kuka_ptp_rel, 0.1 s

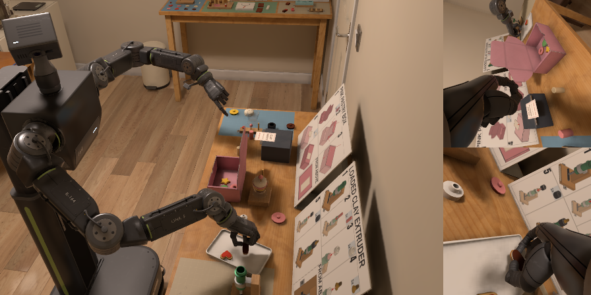R joints 56 31 -62 76 32 -62 24, 659 -197 34, 7 -25 -97, 97 26 0, 6, tips 14 25 90, 15 52 92, 5 37 55, -8 35 49, -18 34 45. L joints 26 81 -27 112 88 -40 -55, 527 348 185, 57 18 -80, -39 92 -7, 0, tips 28 -66 79, 25 -92 102, 4 -34 54, -8 -31 50, -18 -32 45. Torso joints 702. Base. Camera 737 -993 1029, -14 78 -61, 99 14 -4

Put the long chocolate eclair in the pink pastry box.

R: PTP_REL {A1 0.23, A2 1.26, A3 -1.03, A4 3.77, A5 0.33, A6 -1.02, A7 0.33}
R: GRIP(2.9)
L: PTP_REL {A1 0.10, A2 0.08, A3 0.07, A4 0.06, A5 0.09, A6 -0.12, A7 0.06}
SET_torso({t1 -1.2})
